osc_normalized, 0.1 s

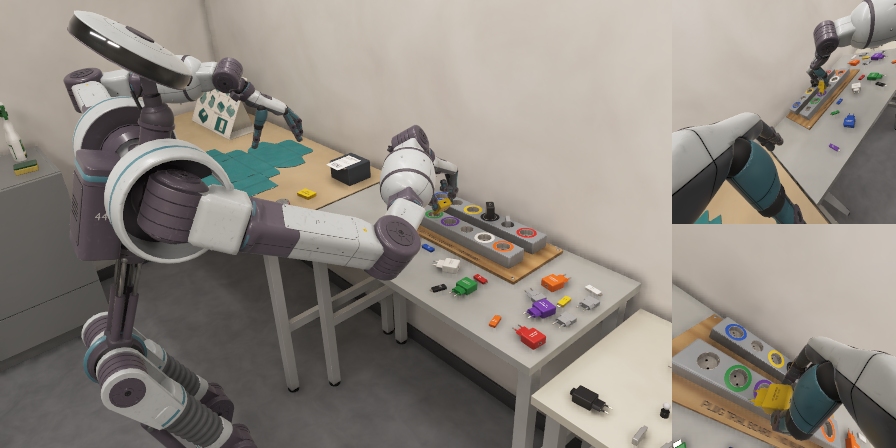R 887 0 140, -1 -13 -99, 100 1 -1, 23, tips 21 27 153, 23 85 155, 8 56 79. L 535 397 325, 0 1 -100, -97 26 1, 119, tips 22 14 152, 30 -130 154, 6 -130 154. Base. Camera -148 -1252 1008, 40 77 -50, 86 -51 -9

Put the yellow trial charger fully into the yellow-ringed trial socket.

[0.085, 0.015, 0.034, -0.109, -0.026, 0.144, 0.86, 0.000, 0.000, 0.000, 0.000, 0.000, 0.000, 0.000, 0.000, 0.000, 0.000, 0.000, 0.000, 0.000, 0.000, 0.000, -1.00, 0.000, 0.000, 0.000, 0.000, 0.000, 0.000, 0.000, 0.000, 0.000, 0.000, 0.000, 0.000]
